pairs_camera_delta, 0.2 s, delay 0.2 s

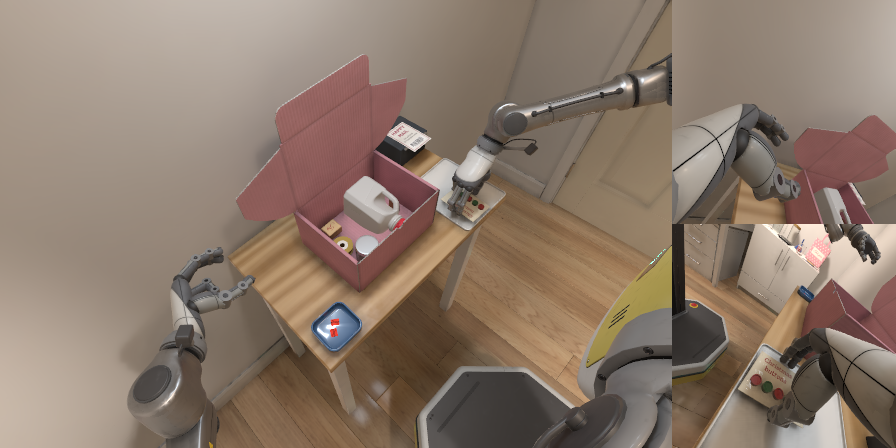R 358 -65 1033, 9 59 80, -75 57 -33, 70, tips 12 9 134, 26 95 135, 7 94 135, -11 45 61. L -187 79 676, 60 -44 67, 79 45 -41, 65, tips 12 -10 134, 26 -91 136, 7 -91 135, -11 -43 71. Base. Camera 860, -9 -58 -81

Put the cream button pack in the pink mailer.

R: position x=-30 y=-49 z=-70 rotation rx=+0.3 ry=+0.0 rz=-0.7 grip=-15 thumb thumb_x=+0 thumb_y=+12 thumb_z=-1 index index_x=-1 index_y=-6 index_z=+0 middle middle_x=+0 middle_y=-6 middle_z=-1 ring ring_x=-1 ring_y=+2 ring_z=-1 | L: grip=+1 thumb thumb_x=+0 thumb_y=-1 thumb_z=+0 index index_x=+0 index_y=+0 index_z=+0 middle middle_x=+0 middle_y=+0 middle_z=+0 ring ring_x=+0 ring_y=+0 ring_z=+0 | base forward=+0 left=+0 turn_left=+0.0
